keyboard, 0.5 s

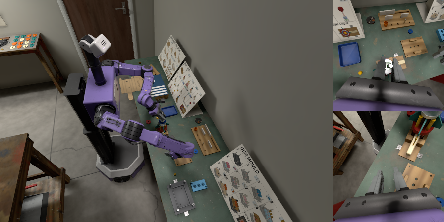R 55 1047 503, -46 83 33, 59 0 81, 31. L 14 977 732, 58 81 -6, -11 0 -99, 20. Base. Camera 1171, 3 78 63, 100 -4 0

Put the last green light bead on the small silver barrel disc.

R> d3 f1 w1 e2 L> a2 r2 z15
